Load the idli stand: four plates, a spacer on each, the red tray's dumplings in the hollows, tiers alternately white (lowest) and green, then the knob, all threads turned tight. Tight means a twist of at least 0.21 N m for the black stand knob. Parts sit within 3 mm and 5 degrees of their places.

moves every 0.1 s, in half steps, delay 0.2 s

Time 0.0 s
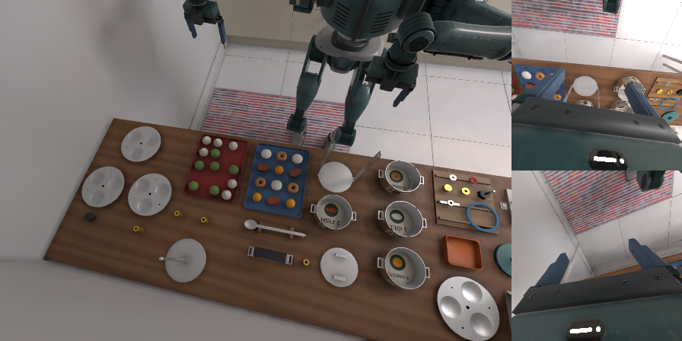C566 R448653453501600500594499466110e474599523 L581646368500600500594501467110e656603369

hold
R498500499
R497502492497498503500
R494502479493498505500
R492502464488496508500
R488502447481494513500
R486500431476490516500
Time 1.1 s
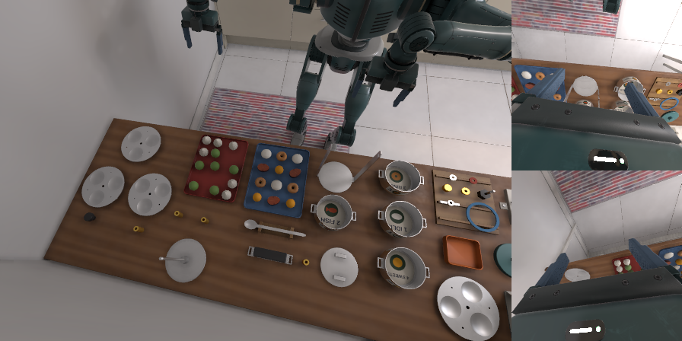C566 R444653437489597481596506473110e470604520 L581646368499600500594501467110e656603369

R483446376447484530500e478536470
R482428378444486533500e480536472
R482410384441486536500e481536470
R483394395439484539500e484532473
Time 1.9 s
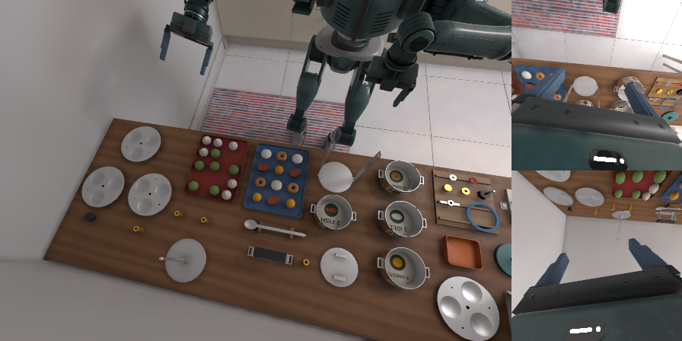C566 R437625390464544418591534478110e461620508 L581646368499600500594501467110e656603369

R527370460450478557500
R546376469453474560500
R565390474459472562500e492508469 Le499500502
R584404480465470568500e492504467
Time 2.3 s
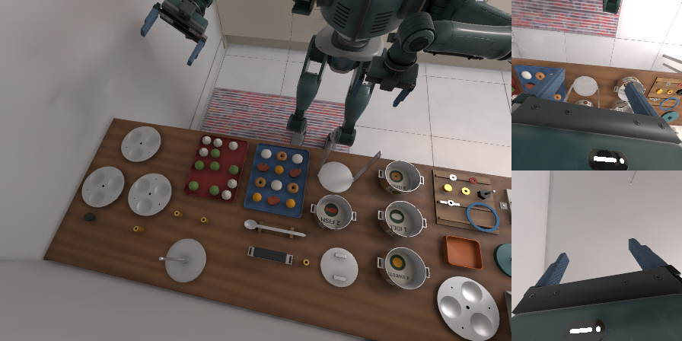C566 R440597378470496405577557473110e459624502 L581646368499600500594501467110e656603369

R604418485469466574500
R611448488478466574500
R613474493484466573500e493494465
R610502493492468576500e492500464
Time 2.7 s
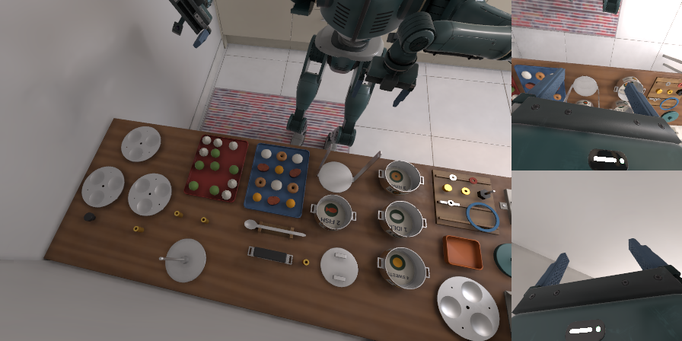C566 R457577373502464407550581470110e457625495 L581646368500600500594501467110e656603369

R604532490499470577500
R593550491506472578500
R576568492513476576500
R552580492519480575500
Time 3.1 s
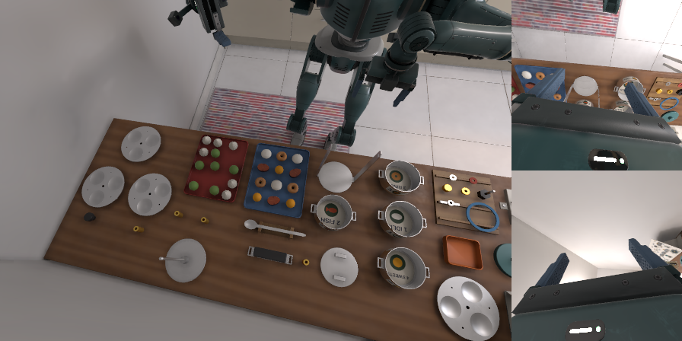C566 R481577372543471415507595471110e456624488 L581646368499600500594501467110e656602369

R529590491522486575500
R508592494526490571500
R487588497529496568500
R467580501531502565500e503474481
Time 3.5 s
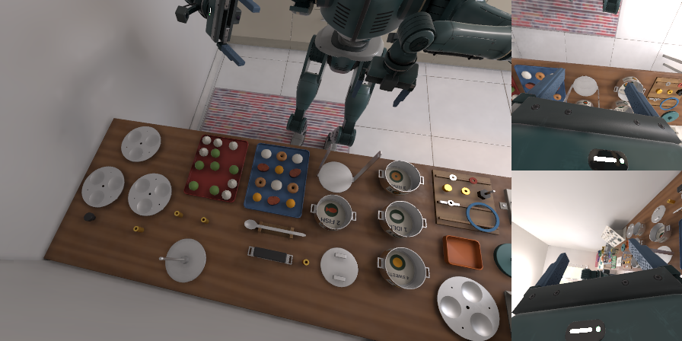C566 R493593370561511422459589480110e456621481 L581646368500600500594501467110e656603369

R452570503529506560500e505470483
R441558507531510556500
R435546510529512552500
R431534514527516548500
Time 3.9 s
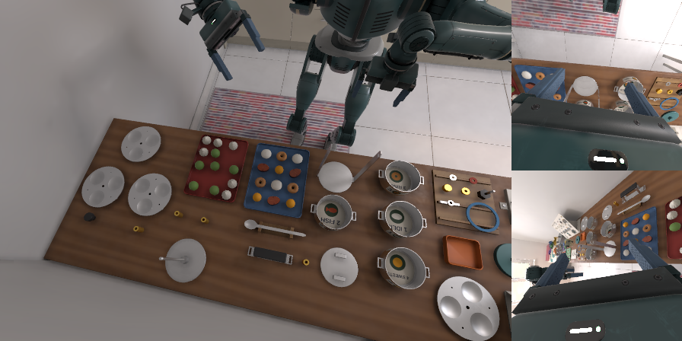C566 R486610370546553429422562497110e456615477 L581646368499600500594501467110e656603369

R433524519524516542500
R435514520522518535500
R440506519519518530500
R447502520517516529500
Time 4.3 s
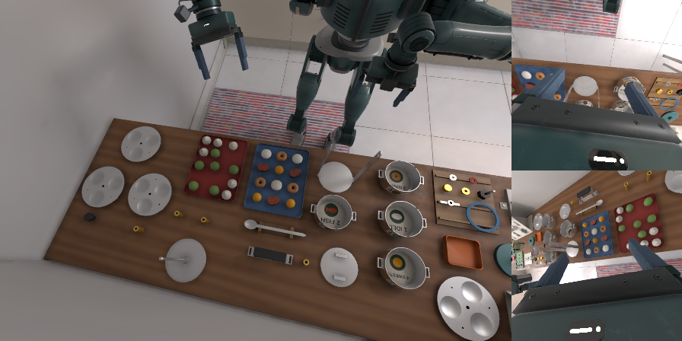C566 R472618373515578439406530515110e457611473 L581646368499600500594501467110e656603369

R457498518513514525500
R466496515511512518500
R474496512508510512500
R482496508505506510500
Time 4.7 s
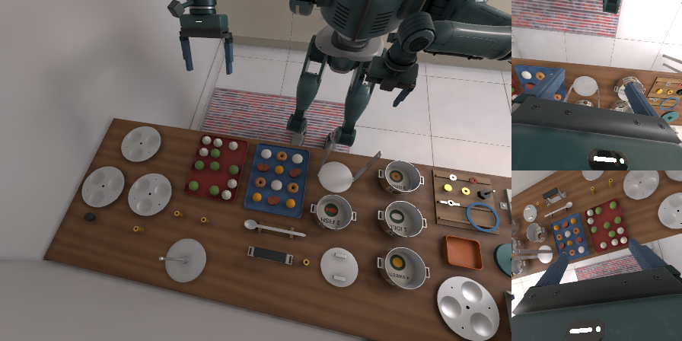C566 R461618377491585449405508529110e458608472 L581646368499600500594501467110e656603369

hold
hold
hold
R499510486500500500460 L504500498501490498500
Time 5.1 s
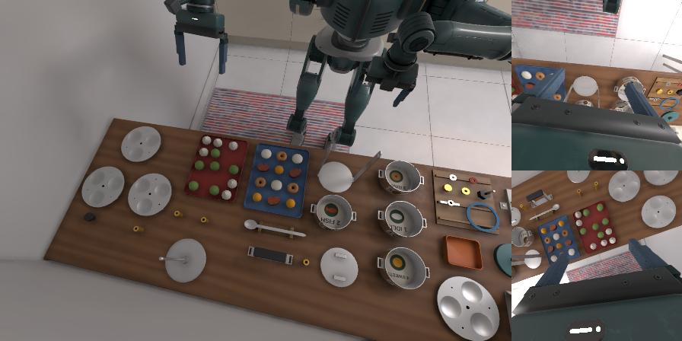C566 R457617379483586453406500534110e459607471 L581646368499600500594501467110e656603369

R496524468500500500460 L510500495503478497500
R495540445501500498460e506496466 L515500492504466498500
R494552428501500498460 L519502490507456498500
R495556418500500500460 L522502490508450499500
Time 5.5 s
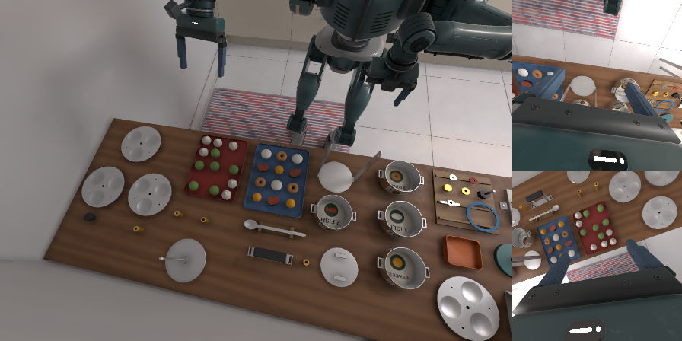C566 R456620376483586453406500534098e459607469 L582646368500600501597500474110e656603369

R493560414499500502460 L523502489510446501500
R491560413499500502464 L523500489509446502500
R490560414 L521500489509446502500
R492558418 L521500489507446504500
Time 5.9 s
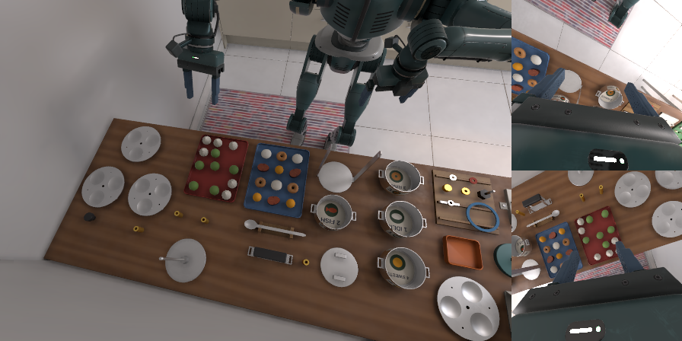C566 R455631360483587453406500534062e461608457 L587647366499600507600500509110e661603370

R491554425 L521502489507446504500e532500512
R495540442 L522502487507446504500
R496524462 L519500487507448504500
R497512482500502500500 L519500487506448505500
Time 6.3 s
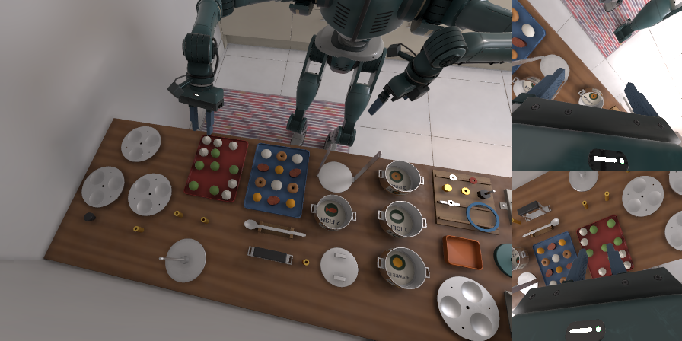C566 R453644343483587453406500534035e467611442 L591647363493599512588500547110e667604372

R500504494 L519500487505446507500
L520500486505446507500
L520500486505448507500
L520500486503446508500e537502522
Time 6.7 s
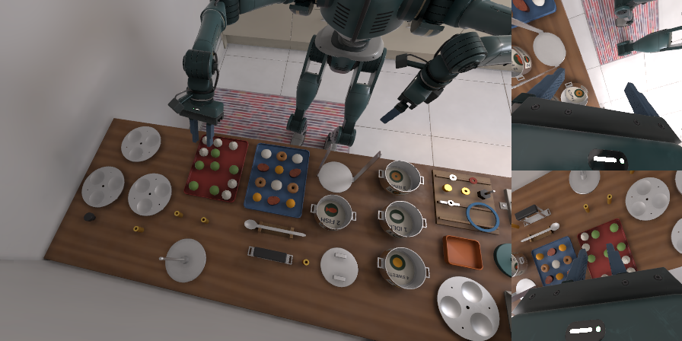C566 R453647338483587454406500534035e470613437 L595647360485598512563500578110e675606374

L520500486503446508500
L519500485502446507500
L520500483501448508500
L520500483501446508500
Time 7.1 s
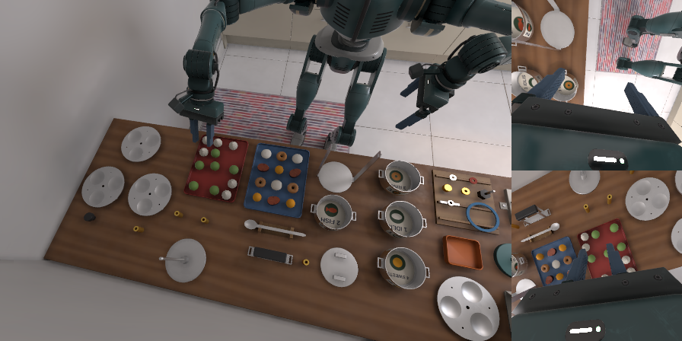C566 R453647338483587454406500534035e470613437 L600647357475597507528500596110e683607379

L521500482501446508500
L521500482498446509500
L521502482498446509500
L521500482498446509500
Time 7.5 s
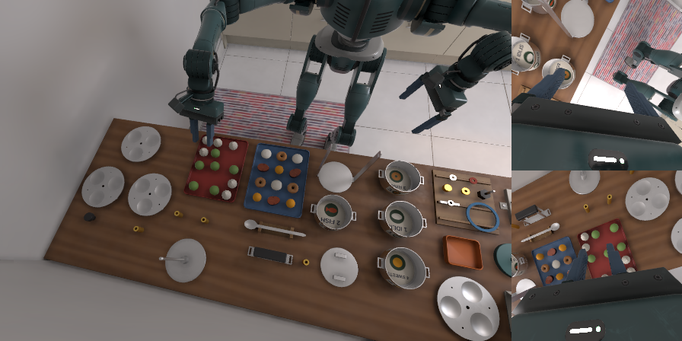C566 R453647338483587454406500534035e470613437 L604647354469595497489500599110e689609383

L524500481496446507500e521500521
L524500481495446506500e520498520
L526500480495446506500e517500517
L526500480495446506500
